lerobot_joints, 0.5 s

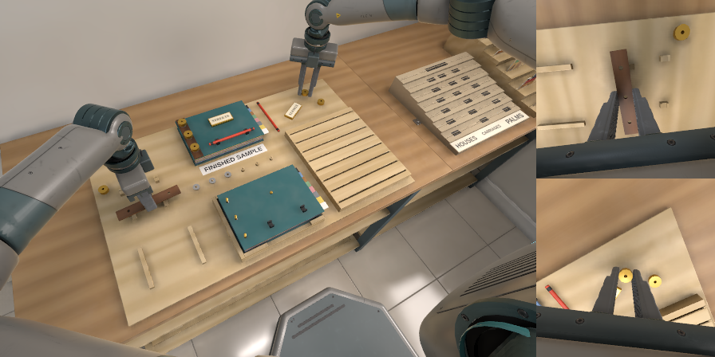R joints 85 16 -116 49 -75 66 -112, 777 -190 43, 0 0 -100, -60 -80 0, 23. L joints 71 54 -88 95 77 -77 -45, 604 373 49, 0 0 -100, 100 5 0, 25. Torso joints 790. Base. Camera 190 310 695, 45 -30 -84, -47 -88 6
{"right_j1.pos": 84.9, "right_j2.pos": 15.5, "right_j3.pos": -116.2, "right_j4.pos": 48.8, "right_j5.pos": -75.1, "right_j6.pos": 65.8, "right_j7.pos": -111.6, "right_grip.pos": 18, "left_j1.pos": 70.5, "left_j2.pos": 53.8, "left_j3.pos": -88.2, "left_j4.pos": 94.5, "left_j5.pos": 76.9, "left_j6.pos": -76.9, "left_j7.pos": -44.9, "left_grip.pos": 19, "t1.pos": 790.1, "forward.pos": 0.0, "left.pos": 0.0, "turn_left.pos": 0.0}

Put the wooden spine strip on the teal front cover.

{"right_j1.pos": 95.3, "right_j2.pos": 22.7, "right_j3.pos": -119.7, "right_j4.pos": 83.3, "right_j5.pos": -81.3, "right_j6.pos": 63.1, "right_j7.pos": -105.4, "right_grip.pos": 0, "left_j1.pos": 73.3, "left_j2.pos": 54.3, "left_j3.pos": -85.2, "left_j4.pos": 104.5, "left_j5.pos": 78.1, "left_j6.pos": -83.7, "left_j7.pos": -16.2, "left_grip.pos": 0, "t1.pos": 791.1, "forward.pos": 0.1, "left.pos": 0.0, "turn_left.pos": 0.0}
